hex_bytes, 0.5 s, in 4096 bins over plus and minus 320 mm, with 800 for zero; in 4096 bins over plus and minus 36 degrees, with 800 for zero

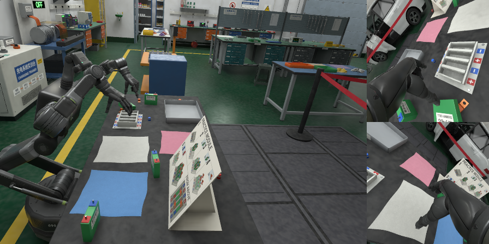R -297 507 1118, 0 100 0, 100 0 6, 96, tips 15 -12 123, 21 106 124, 4 106 125, -13 107 122, -28 104 102. L -316 567 1548, 2 100 1, -85 1 53, 68, tips 15 10 124, 15 -103 124, 6 -44 74, -10 -39 67, -21 -39 60. Base. Camera 1513, 3 44 90, 100 -8 0

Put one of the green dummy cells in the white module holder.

8008008008008008000008008008008008008008008008008008008008008008007D58B381A89C729BE665B8047CA80980283980E8008007FA8007FB7F67FF7FF7FA800800800
